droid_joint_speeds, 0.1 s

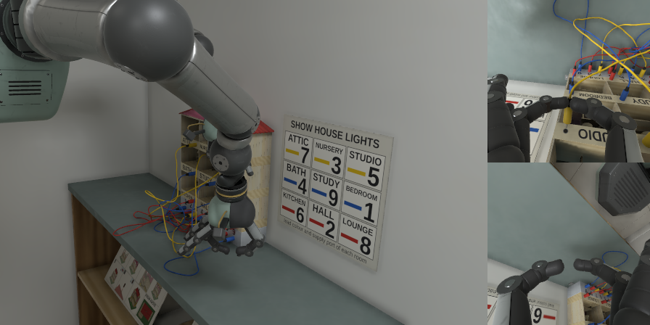R joints 94 94 -123 124 -50 -12 -18, 356 -404 130, 19 17 -97, -65 76 0, 12, tips 0 -16 129, 23 103 129, 0 14 131, -23 103 129. L joints 105 -12 -115 81 -57 9 90, 508 -166 230, 15 -13 -98, 10 99 -11, 1, tips 0 11 128, 23 -90 139, 0 -8 131, -23 -89 139. Torso joints 874. Base. Camera -169 -1054 542, 62 74 -25, 77 -63 4

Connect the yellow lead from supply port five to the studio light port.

[0.00, 0.00, 0.00, -0.01, 0.00, 0.01, -0.01, 0.91, 0.000, 0.000, 0.000, 0.000, 0.000, 0.000, 0.000, 0.000, 0.000, 0.000, 0.000, 0.000, -0.01, -0.02, -0.01, -0.05, 0.00, 0.01, -0.02, 1.00, 0.000, 0.000, 0.000, 0.000, 0.000, 0.000, 0.000, 0.000, 0.000, 0.000, 0.000, 0.000, 0.000, 0.000, 0.000, 0.00]
